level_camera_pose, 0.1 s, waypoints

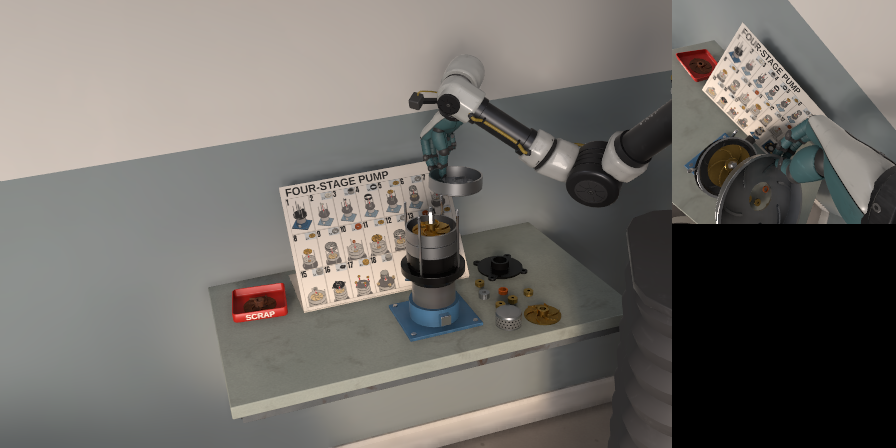R 174 551 1395, 8 98 -17, -44 19 88, 0, tips 14 41 124, 24 50 124, 6 52 125, -10 43 56, -22 41 51. Base. Camera 880, -4 43 90, 100 9 0
R543638599508598483456519588000t500500500i500500500m500500500r500500500l500500500 B500500500

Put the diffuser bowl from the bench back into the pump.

R529644597508598484457518588000t510544471i493480489m497474482
